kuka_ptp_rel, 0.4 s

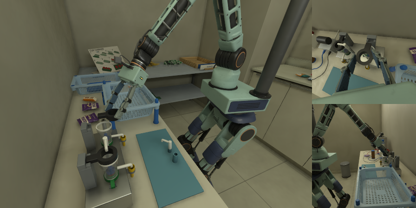R joints -25 26 -20 118 -86 -27 -113, 592 179 223, 52 42 -75, 63 -78 0, 57. Torso joints 363. Base. Camera 515 655 509, -15 -86 -49, -99 16 3

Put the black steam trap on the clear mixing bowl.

PTP_REL {A1 1.83, A2 4.40, A3 0.05, A4 -6.21, A5 -4.84, A6 -3.80, A7 2.64}
GRIP(47.9)
